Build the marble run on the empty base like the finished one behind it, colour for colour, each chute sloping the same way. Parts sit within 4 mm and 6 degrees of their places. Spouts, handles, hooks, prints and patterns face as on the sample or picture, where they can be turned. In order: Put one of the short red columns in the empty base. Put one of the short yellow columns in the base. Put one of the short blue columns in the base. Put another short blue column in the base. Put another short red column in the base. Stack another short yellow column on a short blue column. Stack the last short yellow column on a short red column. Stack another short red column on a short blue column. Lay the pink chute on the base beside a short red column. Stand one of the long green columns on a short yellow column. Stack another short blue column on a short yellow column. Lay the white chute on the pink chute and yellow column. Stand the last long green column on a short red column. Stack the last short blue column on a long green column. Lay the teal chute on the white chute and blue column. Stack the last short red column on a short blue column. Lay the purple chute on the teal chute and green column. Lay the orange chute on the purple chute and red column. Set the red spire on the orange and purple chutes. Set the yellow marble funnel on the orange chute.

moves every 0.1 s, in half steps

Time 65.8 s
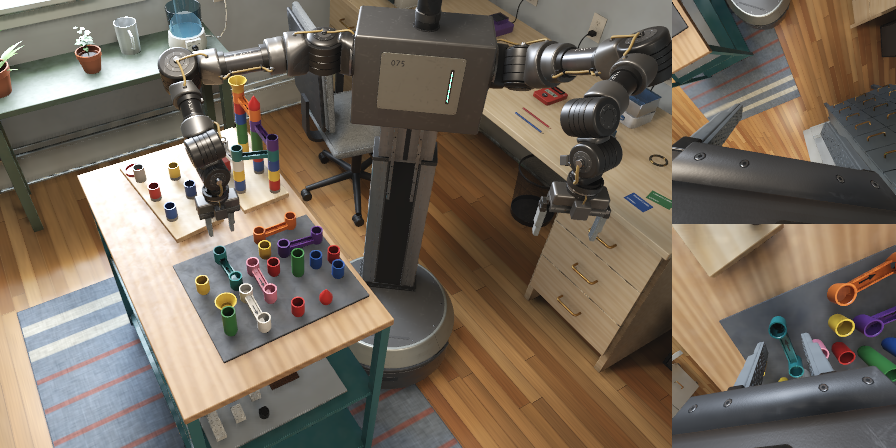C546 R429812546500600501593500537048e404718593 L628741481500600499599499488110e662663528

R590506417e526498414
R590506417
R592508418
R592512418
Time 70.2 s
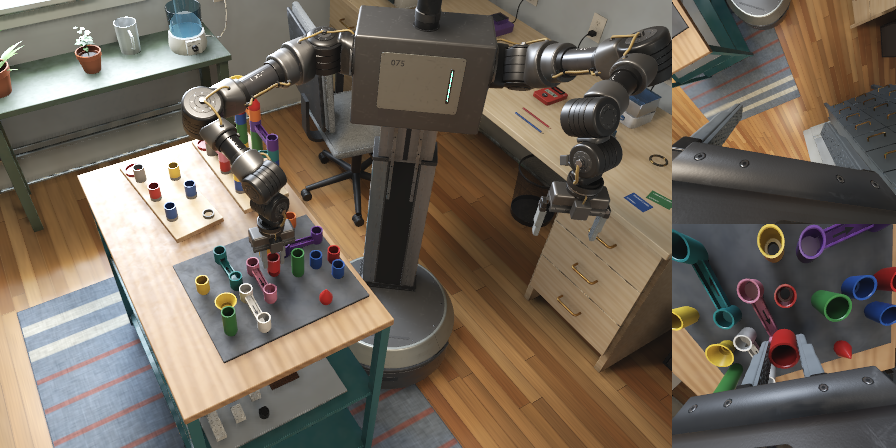C546 R463815524500600499593500537035e421722557 L628741481500600499599500488110e662663527

R423490593
R421494592
R420500593
R423504593
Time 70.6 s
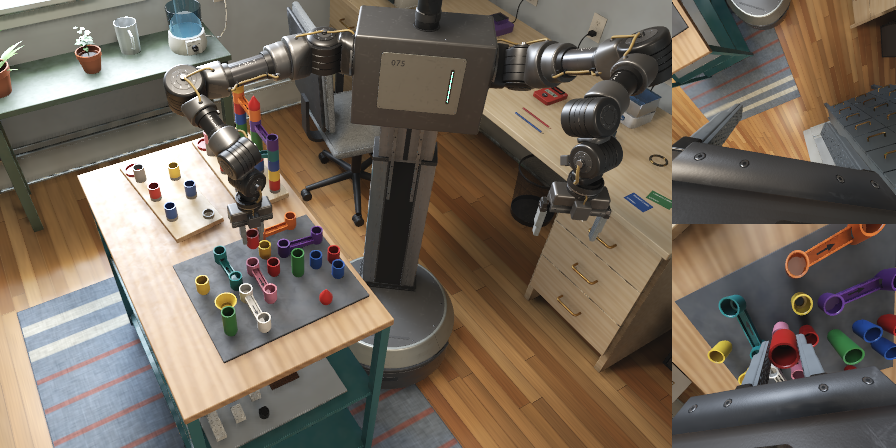C546 R447813543500600499593500537035e408720579 L629741481500600499599500488110e662663527

R423506593
R422508594
R422514594
R423518593
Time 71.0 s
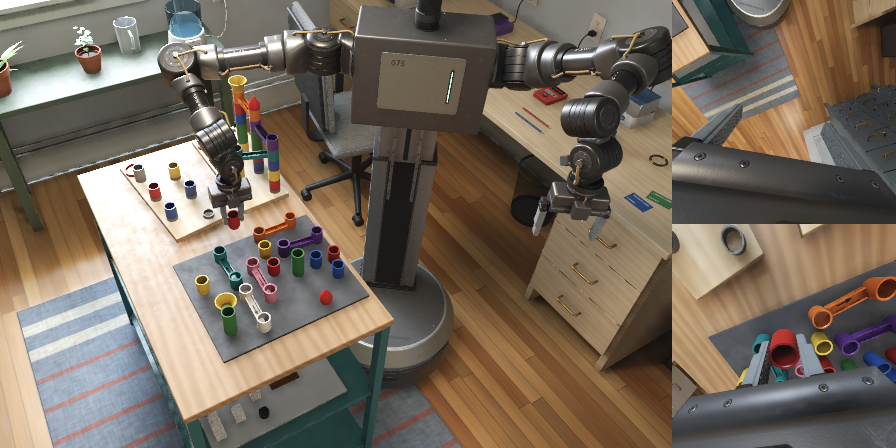C546 R432814562500600500593500537035e402719603 L629741481500600499599500488110e662663527

R422522590
R422526590
R426534587
R431540581e513484607 Le520490518
